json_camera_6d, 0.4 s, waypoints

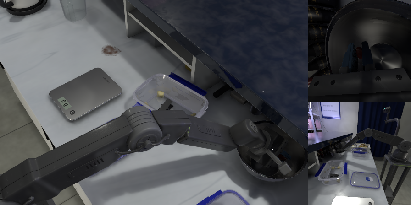R 371 161 1019, 72 46 52, -57 82 8, 13. Camera 936, -1 -66 -75
{"arm": {"position": [0.371, 0.161, 1.019], "rotation": [0.392, 0.355, -0.849, -0.573, 0.816, 0.077], "gripper": 0.013}}

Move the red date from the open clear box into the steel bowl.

{"arm": {"position": [0.388, 0.171, 1.032], "rotation": [0.391, 0.354, -0.850, -0.571, 0.817, 0.078], "gripper": 0.028}}
